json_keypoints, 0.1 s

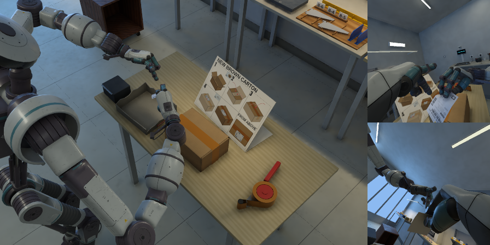R 587 -127 288, 43 79 -44, 21 38 90, 0, tips 21 46 153, 29 61 154, 6 65 153. L 612 -52 323, 4 -65 -76, -60 59 -53, 0, tips 81 -107 104, 24 -71 156, 9 -54 93. Base. Camera -133 -1112 1483, 43 49 -75, 74 -67 -1
{"right": {"points": [535.2, -221.8, 340.1, 585.1, -131.0, 278.7, 589.3, -123.4, 296.7], "thumb": [21.4, 46.5, 153.0], "index": [29.4, 61.4, 153.6], "middle": [6.4, 64.6, 153.0]}, "left": {"points": [607.7, 26.2, 414.2, 606.3, -45.7, 317.6, 618.4, -57.5, 328.3], "thumb": [81.2, -107.4, 103.6], "index": [24.0, -70.8, 156.5], "middle": [8.7, -54.4, 92.8]}, "base": [0.0, 0.0, 0.000]}

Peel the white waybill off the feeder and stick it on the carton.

{"right": {"points": [558.7, -277.2, 328.6, 596.0, -180.2, 267.8, 599.3, -172.2, 285.8], "thumb": [22.5, 55.4, 150.2], "index": [29.1, 54.5, 150.8], "middle": [6.6, 61.1, 151.2]}, "left": {"points": [601.6, -15.8, 391.7, 600.9, -89.8, 296.7, 612.7, -101.5, 307.8], "thumb": [35.2, -52.4, 96.6], "index": [22.8, -71.8, 155.7], "middle": [8.7, -54.4, 92.6]}, "base": [0.0, -0.1, 0.000]}
